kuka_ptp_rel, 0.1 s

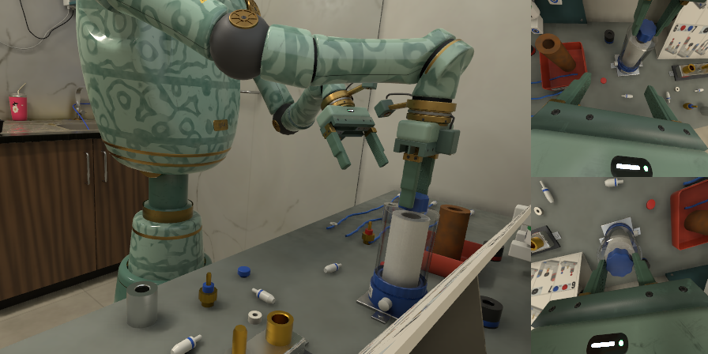R joints 65 4 -52 48 86 -116 89, 576 -101 993, -1 0 -100, 30 96 0, 44. L joints 28 16 -45 113 44 -92 -132, 470 18 1018, 57 -37 -73, -54 -84 0, 95. Torso joints 448. Base. Camera 596 -728 1144, -40 89 -23, 90 43 8

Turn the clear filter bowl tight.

R: PTP_REL {A1 -0.21, A2 -0.03, A3 0.38, A4 0.22, A5 -0.42, A6 -0.10, A7 10.78}
R: GRIP(34.5)
